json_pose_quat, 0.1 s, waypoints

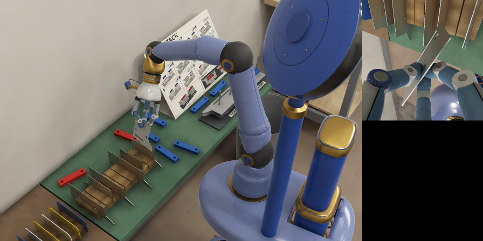R 451 60 220, -5 53 -85, -58 -71 -41, 0, tips 0 -7 146, 5 4 146, -5 4 146. Base. Camera -226 1026 1379, 34 -63 -70, -88 -47 -1
{"arm": {"position": [0.451, 0.060, 0.220], "rotation": [0.254, -0.918, 0.284, 0.107], "gripper": 0.000, "thumb": [0.000, -0.007, 0.146], "index": [0.005, 0.004, 0.146], "middle": [-0.005, 0.004, 0.146]}, "base": [0.000, 0.000, 0.000]}

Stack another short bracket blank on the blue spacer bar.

{"arm": {"position": [0.428, -0.016, 0.218], "rotation": [0.326, -0.880, 0.336, 0.077], "gripper": 0.038, "thumb": [0.000, 0.021, 0.126], "index": [-0.025, -0.015, 0.115], "middle": [0.028, -0.016, 0.114]}}
